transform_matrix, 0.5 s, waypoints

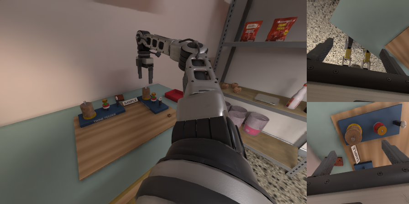R 382 -604 163, 0 0 -100, -87 49 0, 106. L 429 91 287, 0 0 -100, 0 -100 0, 110. Base. Head -65 30. Camera 79 -82 347, 37 -78 -50, -90 -43 0
right matrix: -0.485 -0.874 0.004 0.382 -0.875 0.485 -0.001 -0.604 -0.001 -0.004 -1.000 0.163; gripper: 0.106
left matrix: 1.000 0.000 0.000 0.429 0.000 -1.000 0.000 0.091 0.000 0.000 -1.000 0.287; gripper: 0.110
base: 0.000 0.000 0.000
head: -1.128 0.519

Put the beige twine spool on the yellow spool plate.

right matrix: -0.485 -0.875 0.003 0.363 -0.875 0.485 0.000 -0.539 -0.001 -0.002 -1.000 0.206; gripper: 0.110
left matrix: 1.000 0.000 0.001 0.429 0.000 -1.000 0.000 0.091 0.001 0.000 -1.000 0.287
